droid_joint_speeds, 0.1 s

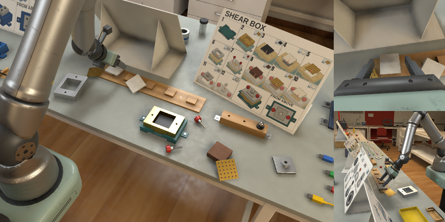R joints 12 36 30 124 -127 30 -48, 585 91 56, 64 -3 -76, -4 -100 0, 80. Torso joints 530. Base. Camera -204 -481 802, 63 27 -73, 43 -90 5

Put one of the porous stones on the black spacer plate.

[0.01, 0.19, 0.01, -0.04, -0.18, 0.12, 0.11, 0.28, 0.000, 0.000, 0.000, 0.00]
